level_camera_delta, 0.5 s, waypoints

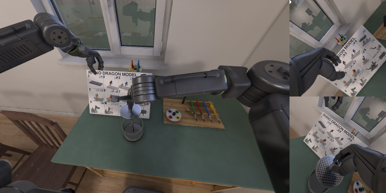R -65 347 305, -23 97 0, -15 -3 99, 10, tips 13 27 104, 20 49 106, 5 50 105, -9 36 47, -18 35 43. L -221 246 433, 0 100 0, -31 0 -95, 26, tips 13 -20 104, 20 -59 105, 5 -58 105, -8 -34 56, -18 -33 50. Base. Camera 1396, 0 69 72, 100 0 0

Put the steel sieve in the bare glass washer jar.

R499629498499500504490t501510497i499493498m500495498r500500500l500500500 L501500501t500501500i500501500m500500500r500500500l500500499 B500500500
